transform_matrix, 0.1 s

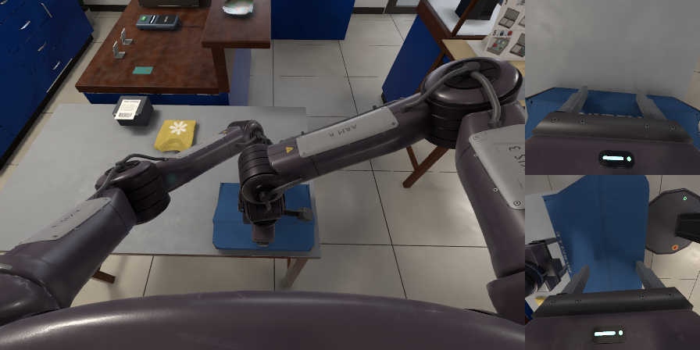R 362 -3 181, 17 0 -99, -99 1 -17, 86. L 562 2 65, 17 -1 -98, -2 -100 0, 90. Base. Head 0 57. Camera 127 0 791, 54 0 -84, 0 -100 0
right matrix: -0.014 -0.985 0.171 0.362 -1.000 0.014 -0.004 -0.003 0.002 -0.171 -0.985 0.181; gripper: 0.086
left matrix: 0.985 -0.017 0.174 0.562 -0.016 -1.000 -0.007 0.002 0.174 0.004 -0.985 0.065; gripper: 0.090
base: 0.000 0.000 0.000
head: -0.001 1.000

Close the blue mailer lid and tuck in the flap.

right matrix: -0.015 -0.985 0.172 0.363 -1.000 0.014 -0.004 -0.003 0.002 -0.172 -0.985 0.179
left matrix: 0.985 -0.017 0.174 0.563 -0.016 -1.000 -0.007 0.001 0.174 0.004 -0.985 0.065
